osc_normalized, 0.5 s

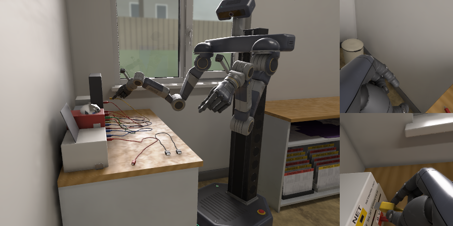R 527 -567 920, 66 -35 -67, -47 -88 0, 2, tips 15 34 124, 16 58 126, 7 45 63, -10 42 57, -22 41 52. L 526 266 996, 56 -47 -68, -65 -76 -1, 18, tips 15 -24 124, 15 -71 125, 6 -43 74, -10 -40 66, -21 -39 60. Base. Camera 1094 873 1175, -56 -80 -23, -82 58 0

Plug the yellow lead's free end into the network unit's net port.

[0.141, 0.023, -0.181, 0.002, 0.008, 0.077, 1.00, 0.000, 0.000, 0.000, 0.000, 0.000, 0.000, 0.000, 0.000, 0.000, 0.000, 0.000, 0.000, 0.000, 0.000, 0.000, 0.002, -0.001, -0.001, 0.000, 0.000, 0.000, 0.61, 0.000, 0.000, 0.000, 0.000, 0.000, 0.000, 0.000, 0.000, 0.000, 0.000, 0.000, 0.000, 0.000, 0.000, 0.000, 0.000, 0.000, 0.000]
